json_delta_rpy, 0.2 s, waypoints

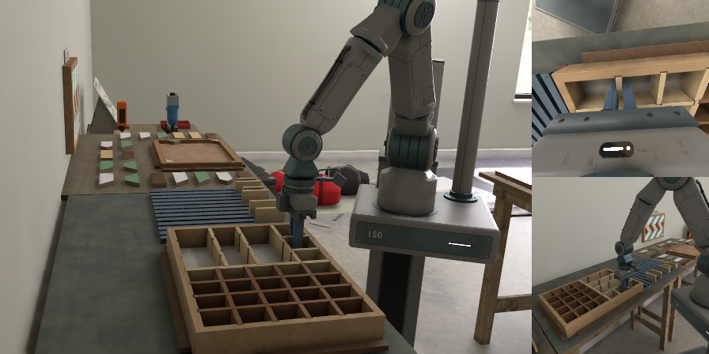R 368 -232 36, 0 0 -100, 89 46 0, 8. Base. Camera 1538 -55 502, -94 -20 -26, -22 97 5

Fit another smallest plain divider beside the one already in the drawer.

{"arm": {"position": {"x": 0.0, "y": -0.1, "z": -4.8}, "rotation": {"roll": -0.3, "pitch": -0.3, "yaw": 0.4}, "grip": 0.00}}
